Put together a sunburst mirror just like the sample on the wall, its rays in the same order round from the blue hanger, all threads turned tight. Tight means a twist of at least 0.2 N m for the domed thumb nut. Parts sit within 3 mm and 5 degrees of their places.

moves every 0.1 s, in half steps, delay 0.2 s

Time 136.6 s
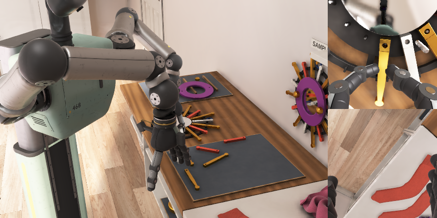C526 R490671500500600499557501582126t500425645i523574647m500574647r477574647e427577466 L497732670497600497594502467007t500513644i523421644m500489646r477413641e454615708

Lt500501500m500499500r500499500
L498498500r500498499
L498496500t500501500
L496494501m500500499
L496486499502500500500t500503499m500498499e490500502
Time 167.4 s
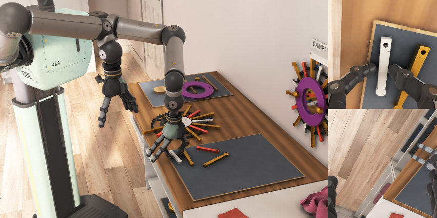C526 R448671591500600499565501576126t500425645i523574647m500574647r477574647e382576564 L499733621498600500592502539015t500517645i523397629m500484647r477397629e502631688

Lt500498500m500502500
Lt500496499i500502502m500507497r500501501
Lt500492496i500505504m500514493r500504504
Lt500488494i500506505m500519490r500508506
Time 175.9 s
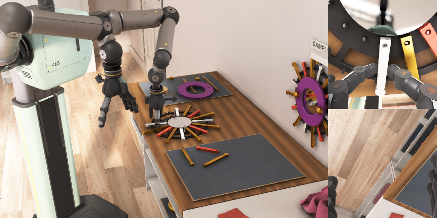C526 R449671591500600499565501576126t500425645i523574647m500574647r477574647e382576564 L481734693496600502506502400011t500515644i523423645m500487646r477422645e499626754

L498474498501500496500t500510500i500487493m500490500r500488494
L502458489501492494500t500508500i500483490m500492500r500483491
L505448478501482494500t500505500i500483490
L515456458501466496500i500487491r500487491
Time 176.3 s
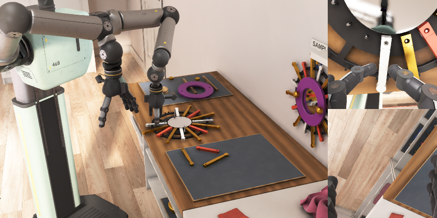C526 R449671592500600499565501576126t500425645i523574647m500574647r477574647e382576564 L481731693497600502506502400019t500519644i523420644m500483646r477419644e499625754

L524474437502448500500i500491493e524478435
L534488414500434502500i500495495
L542494396500426500500r500496496
L542498390500424500500i500497498
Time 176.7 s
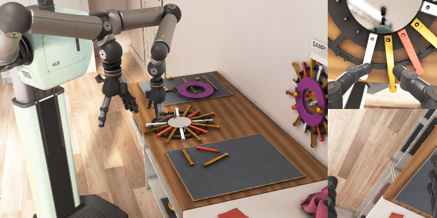C526 R448671592500600499565501576126t500425645i523574647m500574647r477574647e382576564 L484723685500600502530502405028t500524645i523402633m500478647r477402633e503621747

L543498385500422500500i500498498r500497497
L546496387498422500500i500496496r500497498
L546498387498422500500r500498498e502504401
L544500389500424500500r500497497
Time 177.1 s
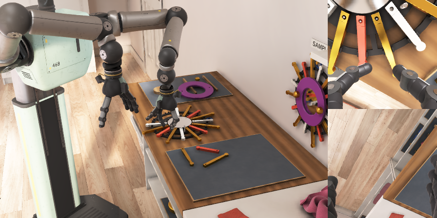C526 R449671591500600499565501576126t500425645i523574647m500574647r477574647e382576564 L494722661498600502577503437029t500524645i523401632m500478647r477401632e507621725

L541504394500426498500e491504399
L537514409500430498500e485506409
L530522427498440498500e487516425
L520524452498458498500
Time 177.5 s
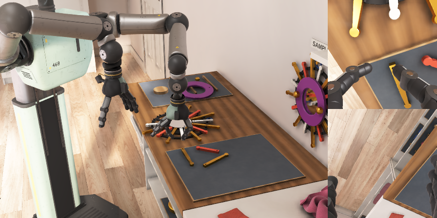C526 R449671591500600499565501576126t500425645i523574647m500574647r477574647e382576564 L503723639497600501598503482029t500524645i523398629m500478647r477399630e507622703

L510518473500474498500
L504508489500488500500
hold
hold
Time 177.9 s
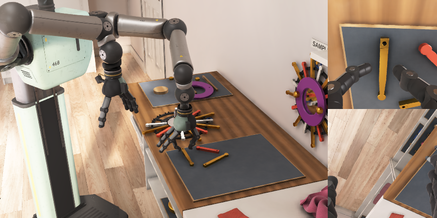C526 R448671591500600499565501576126t500425645i523574647m500574647r477574647e382576564 L509728625498600500597502524029t500524645i523398629m500478647r477397629e504625691

hold
hold
hold
L498500502
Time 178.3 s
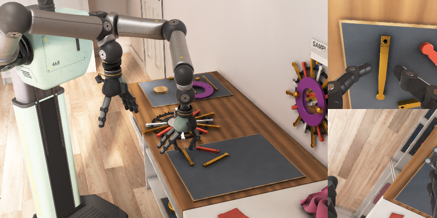C526 R448671591500600499565501576126t500425645i523574647m500574647r477574647e382576564 L510728624498600500597502525029t500524645i523398629m500478647r477397629e504625691

L500500502
hold
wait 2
L496504501t500497500m500503500
L494510499498500498500t500498500i500500501m500505499r500501501
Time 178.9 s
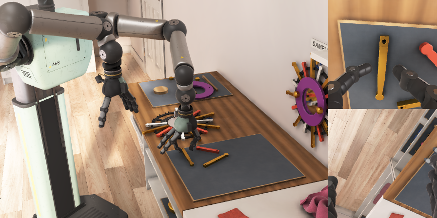C526 R448671591500600499565501576126t500425645i523574647m500574647r477574647e382576564 L510728624498600500597502525029t500524645i523398629m500478647r477397629e504625691

L496516501t500500501i500499500m500501500r500499500
L498518500t500499500m500502500
L498516500t500494499i500503503m500508498r500503502
L498510500t500499500i500501500m500500501r500501501
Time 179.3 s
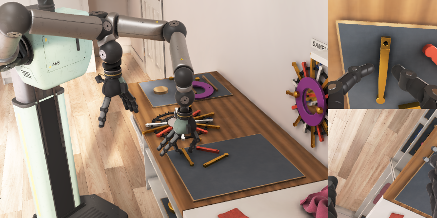C526 R448671591500600499565501576126t500425645i523574647m500574647r477574647e382576564 L510731624498600499597502525025t500523645i523397629m500481646r477397629e504627691

L498504500t500499500i500499499m500499500r500498498
Lm500496501r500496496
Lt500502501r500497497
Li500497497
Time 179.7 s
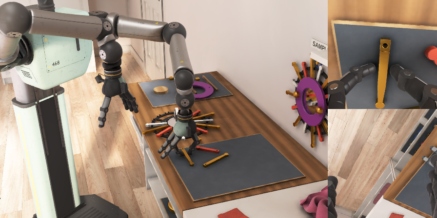C526 R448671591500600499565501576126t500425645i523574647m500574647r477574647e382576564 L510733624498600499597502525020t500520644i523400632m500483646r477400631e503628691

Lt500500501i500498498m500501500r500498498
L498500500t500496500m500505500
L498500500500498500500
Lt500496500m500505500
Lt500496500m500505500
Lt500496500m500505500
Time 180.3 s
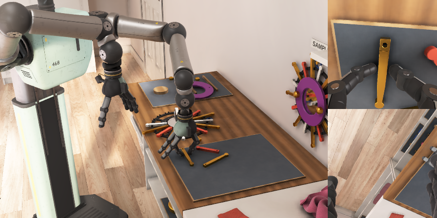C526 R448671591500600499565501576126t500425645i523574647m500574647r477574647e382576564 L510733624499600499597501526015t500518645i523400631m500485647r477400632e503628691

Lt500496500m500505500
Lt500498499m500504498
Lt500492497i500500499m500513494r500499499
Lt500486494i500503503m500522489r500503502
Lt500484493i500506505m500523488r500506504
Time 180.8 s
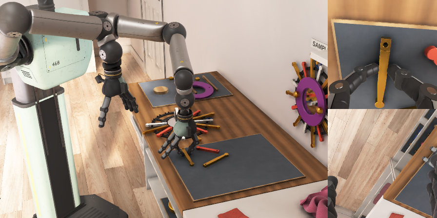C526 R448671591500600499565501576126t500425645i523574647m500574647r477574647e382576564 L510733624499600499597501526010t500516645i523400631m500488647r477400632e503628690

Lt500483493i500506505m500523488r500506505
L497498503i500506505r500504503
L497488503500502502500t500484493i500505504
L495476507500506502500r500501501
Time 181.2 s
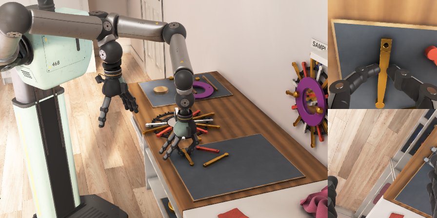C526 R448671591500600499565501576126t500425645i523574647m500574647r477574647e382576564 L510733624499600499597501526007t500515644i523405636m500490646r477409638e503628690

L491458523500520500500
L485446540500536500500
L476454567500558500500
L470472591502576500500i500501501r500501500
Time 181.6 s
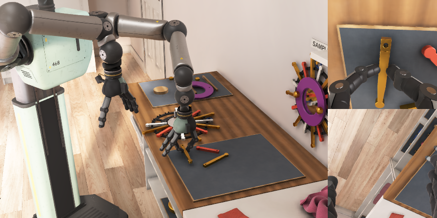C526 R449671591500600499565501576126t500425645i523574647m500574647r477574647e382576564 L509730625498600499598502522007t500514644i523410640m500490646r477410639e504625693

L464488609502584498500
L458494621500590500500e506478599
L455498625500592500500e499482605
L455498623500590500500e491490605
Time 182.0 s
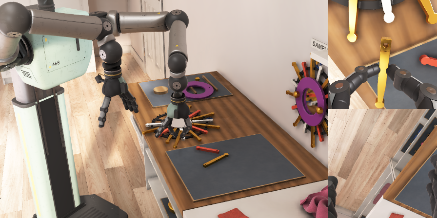C526 R448671591500600499565501576126t500425645i523574647m500574647r477574647e382576564 L503722644499600501595502468007t500514644i523411640m500490646r477414642e507619710

L453500626502592500500e485498606
L455498627502592500500e476502610
L458498621502590500500
L461500614500588500500
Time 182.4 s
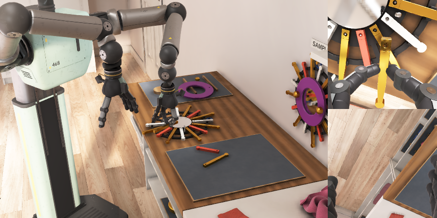C526 R448671591500600499565501576126t500425645i523574647m500574647r477574647e382576564 L493722672499600502552502415007t500514644i523413641m500490646r477417644e506616734

L465500598500582500500
L470506575502568500500
L480518548502546500500
L490530527502526500500
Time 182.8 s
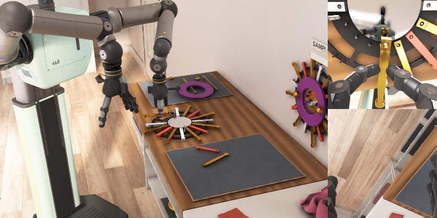C526 R449671592500600499565501576126t500425645i523574647m500574647r477574647e383575564 L485722696500600501490501401007t500514644i523413641m500490646r477417644e496619760

L494532512502512500500e497522507
L497522503e502518498
L498512500
hold
